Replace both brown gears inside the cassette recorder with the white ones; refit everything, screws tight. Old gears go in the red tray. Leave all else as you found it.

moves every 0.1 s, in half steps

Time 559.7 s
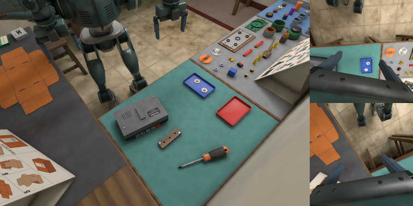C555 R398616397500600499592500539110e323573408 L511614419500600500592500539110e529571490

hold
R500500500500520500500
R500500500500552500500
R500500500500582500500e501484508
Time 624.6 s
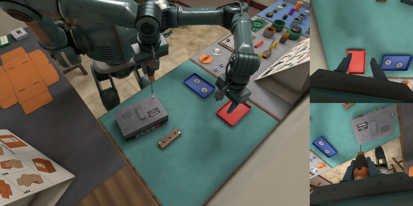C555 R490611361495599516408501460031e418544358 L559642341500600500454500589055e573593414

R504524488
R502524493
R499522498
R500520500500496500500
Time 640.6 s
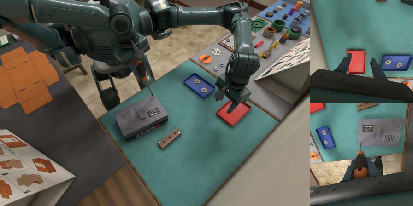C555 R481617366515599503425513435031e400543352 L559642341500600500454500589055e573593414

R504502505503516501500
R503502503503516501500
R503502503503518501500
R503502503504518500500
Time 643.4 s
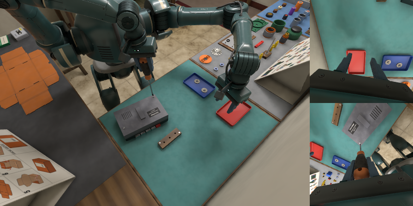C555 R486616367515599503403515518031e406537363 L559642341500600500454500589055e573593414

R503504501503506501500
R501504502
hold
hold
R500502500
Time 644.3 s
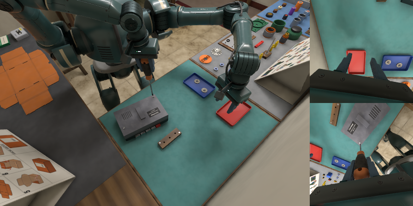C555 R488615366512599506402510519031e409539361 L559642341500600500454500589055e573593414

R514496482512494510500
R515498484511496511500
R510500488507496508500
R505500492504498505500
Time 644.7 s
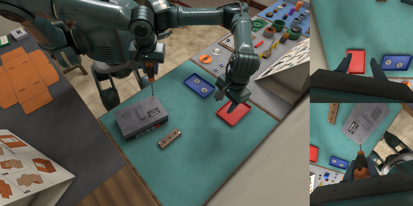C555 R490615363504599514401502516031e415543357 L559642341500600500454500589055e573593414

hold
hold
hold
hold
R502502499
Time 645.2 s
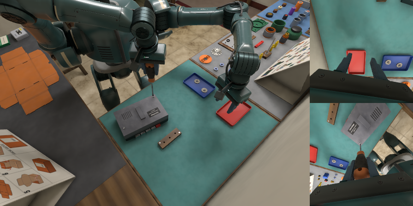C555 R491615362503599515401501516031e415544356 L559642341500600500454500589055e573593414

R502504499
R502508499
R500508500
R500508500
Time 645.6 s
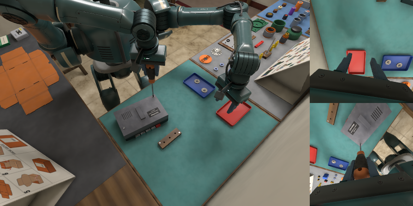C555 R491616362503599515401500516031e416544356 L559642341500600500454500589055e573593414

hold
R500506500496500500500
R499506498492500501500
R499506498490500502500
R500506494488500502500
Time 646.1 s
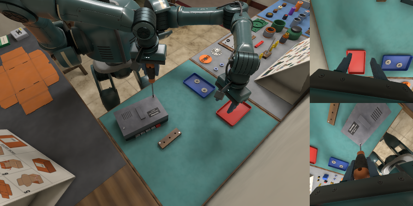C555 R491616363503599512401501516031e416543357 L559642341500600500454500589055e573593414

R500506494484500502500
R500506494484500502500
R500506496484500502500
R500506494485500501500
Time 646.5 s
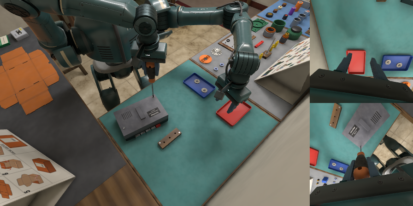C555 R491616362501600505401500516032e417541361 L559642341500600500454500589055e573593414

hold
R500506494492500501500
R500506494494500500500
hold
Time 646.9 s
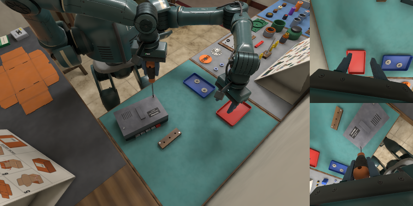C555 R491616362501600501401500516032e418541362 L559642341500600500454500589055e573593414

hold
R500506496494500500500
R500506496492500501500
R500506496490500502500
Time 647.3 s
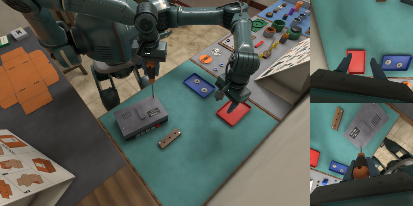C555 R491616362500600500401500516032e418541363 L559642341500600500454500589055e573593414

R500506494490500502500
hold
R498506494492500501500
hold
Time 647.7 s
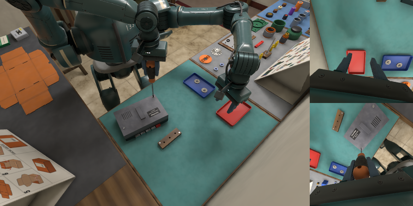C555 R491616362500600497401500516032e418540364 L559642341500600500454500589055e573593414

hold
R500504496498500501500
R500504496500500500500
R499504496504500499500
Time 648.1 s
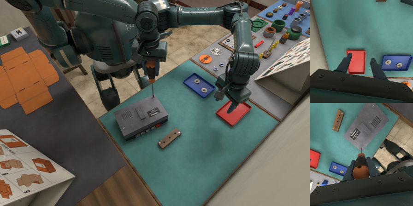C555 R491616362500600498401500517031e418540364 L559642341500600500454500589055e573593414

R499504498504500499500
hold
R501506502502500499500
hold
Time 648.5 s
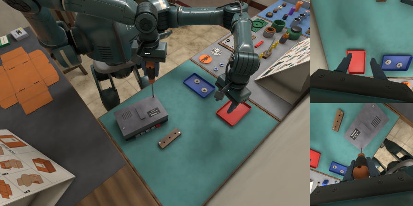C555 R491616361500600499401501517031e418540363 L559642341500600500454500589055e573593414

hold
R501496502
R500490500
R500488500501510497500
